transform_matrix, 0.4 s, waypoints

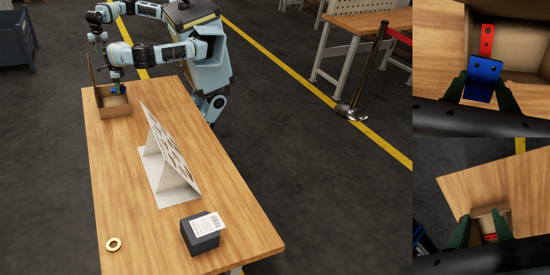R 524 -229 1043, 0 10 -100, -100 0 0, 38. L 470 81 960, -1 1 -100, -14 -99 -1, 50. Base. Camera 532 1650 1810, -28 -74 -62, -94 33 3
right matrix: -0.004 -1.000 -0.004 0.524 -0.995 0.003 0.099 -0.229 -0.099 0.004 -0.995 1.043; gripper: 0.038
left matrix: 0.991 -0.135 -0.006 0.470 -0.135 -0.991 0.006 0.081 -0.007 -0.005 -1.000 0.960; gripper: 0.050
base: 0.000 0.000 0.000

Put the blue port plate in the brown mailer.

right matrix: -0.004 -1.000 -0.005 0.524 -0.995 0.003 0.099 -0.229 -0.099 0.005 -0.995 1.042
left matrix: 1.000 -0.006 0.002 0.506 -0.006 -1.000 0.002 0.009 0.002 -0.002 -1.000 0.911; gripper: 0.040
